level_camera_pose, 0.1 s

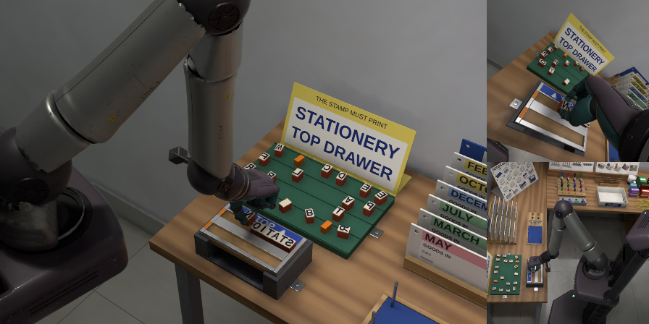R -15 1003 966, 1 100 1, 61 -2 79, 8, tips 15 30 124, 16 62 126, 7 45 63, -10 43 56, -22 41 51. Base. Camera 1087, -2 67 74, 100 3 0
R496751491501600501561498579008t500500500i500500500m500500500r500500500l500500500 B500500500

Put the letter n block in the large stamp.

R497754491501600502561498579000t502518494i503482494l501499501
